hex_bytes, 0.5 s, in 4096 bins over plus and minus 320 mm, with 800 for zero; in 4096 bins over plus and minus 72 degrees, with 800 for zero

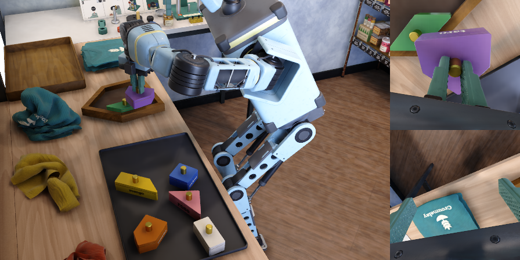R -110 648 1680, 0 100 0, 17 0 -99, 110. L -190 768 1239, 0 100 -1, 87 0 -50, 16. Base. Camera 909, 0 61 79, 100 -1 0

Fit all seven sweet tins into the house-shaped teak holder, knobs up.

80080080080080080000098E6F480A80B804C20E2A800800800
